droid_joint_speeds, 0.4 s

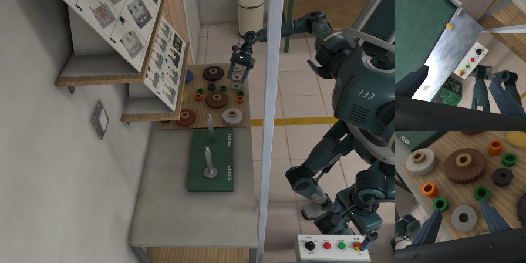R joints 110 118 -120 95 -56 58 -73, 318 -542 861, 57 42 -71, 59 -81 -1, 68. L joints -15 108 24 120 110 -89 36, 349 361 1012, 0 0 -100, 0 -100 0, 110. Torso joints 348. Base. Camera 781 654 1906, -13 -66 -74, -94 31 -12

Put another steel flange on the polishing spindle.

[0.08, -0.02, -0.24, -0.08, 0.05, -0.12, -0.16, 0.38, 0.01, 0.00, 0.00, -0.01, 0.01, -0.01, 0.00, 0.00, -0.005, 0.000, 0.000, 0.000]
